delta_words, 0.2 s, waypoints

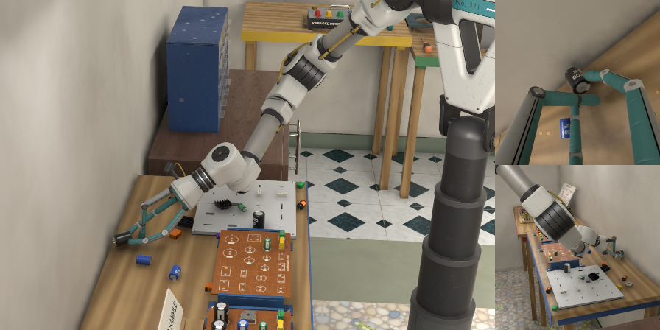R -260 1010 1600, -79 53 -31, 48 85 22, 33, tips 0 30 179, 18 6 203, -18 6 204. Base. Camera 1033, 1 45 89, 100 -2 0

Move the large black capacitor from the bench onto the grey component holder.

R right 21 up 21 near 8 tipaway 10 ccw 2 tipright 6 close 15t500500500i482497496m518497495 B500500500
